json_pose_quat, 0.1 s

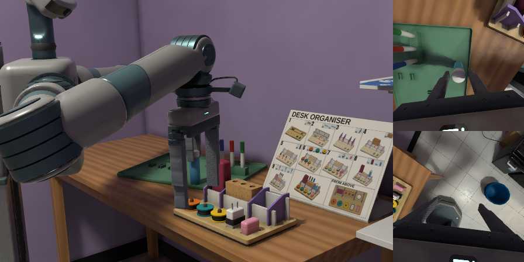R 349 -480 972, 0 0 -100, -63 -78 0, 128. L 515 324 830, 0 0 -100, -55 -83 0, 56. Base. Camera 158 -1353 1269, 21 96 -20, 97 -22 -4
{"right": {"position": [0.349, -0.480, 0.972], "rotation": [0.000, -0.943, 0.333, -0.002], "gripper": 0.128}, "left": {"position": [0.515, 0.324, 0.830], "rotation": [0.002, 0.958, -0.288, 0.001], "gripper": 0.056}, "base": [0.000, 0.000, 0.000]}

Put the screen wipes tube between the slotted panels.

{"left": {"position": [0.515, 0.324, 0.828], "rotation": [0.002, 0.958, -0.288, 0.002]}}
